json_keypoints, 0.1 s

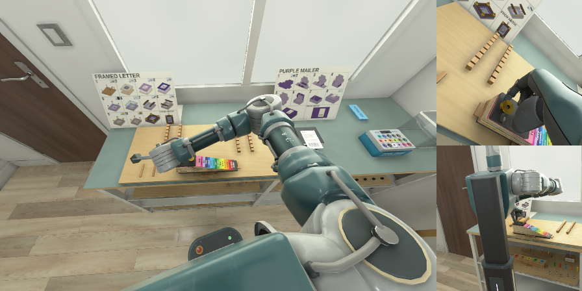R 474 48 895, 0 0 -100, 97 -25 0, 10, tips 11 29 124, 18 63 125, 7 45 69, -10 42 62, -21 40 56. Base. Head -18 56. Camera 121 -24 1467, 53 -17 -83, -31 -95 0
{"arm": {"points": [473.8, 47.5, 1015.0, 458.9, 51.4, 895.1, 488.2, 43.7, 895.0], "thumb": [10.8, 28.7, 124.4], "index": [18.5, 62.9, 125.2], "middle": [6.7, 45.1, 69.0], "ring": [-9.9, 42.3, 61.6], "little": [-21.1, 40.3, 56.1]}, "base": [0.0, 0.0, 0.000], "head": [-0.319, 0.977]}

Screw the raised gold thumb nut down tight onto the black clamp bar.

{"arm": {"points": [473.4, 47.8, 1015.1, 463.5, 50.3, 895.2, 482.8, 45.2, 895.1], "thumb": [14.8, 29.7, 124.4], "index": [15.5, 63.9, 125.2], "middle": [6.6, 45.0, 68.4], "ring": [-9.9, 42.2, 61.7], "little": [-20.8, 40.3, 56.2]}}
